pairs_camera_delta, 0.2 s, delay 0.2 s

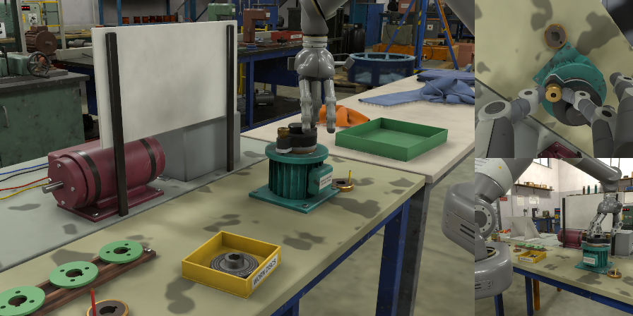R 191 -107 1286, 0 95 31, 5 31 -95, 21, tips 0 -24 175, 30 95 177, 0 20 177, -30 96 176. Camera 495, 1 -95 -31

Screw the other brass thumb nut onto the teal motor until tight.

position x=+0 y=+0 z=+1 rotation rx=+0.2 ry=+4.8 rz=+1.8 grip=-15 thumb thumb_x=+0 thumb_y=+28 thumb_z=-13 index index_x=+0 index_y=+0 index_z=-1 middle middle_x=+0 middle_y=-43 middle_z=-24 ring ring_x=+0 ring_y=+0 ring_z=+0
